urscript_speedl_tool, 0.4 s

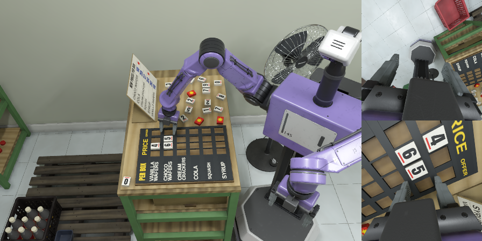R -119 1182 994, -11 99 -5, -97 -10 24, 54. L 271 858 404, 0 100 0, -77 0 64, 94. Base. Camera 1262, -4 75 66, 100 5 0

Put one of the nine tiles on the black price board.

speedl(in_tool([-0.142, 0.104, -0.004, 0.06, -0.14, 1.66]), a=5) # right
rq_move(138) # right
speedl(in_tool([0.000, 0.000, 0.000, 0.00, 0.00, 0.00]), a=5) # left
rq_move(0) # left
set_base([0.000, 0.000, 0.000])
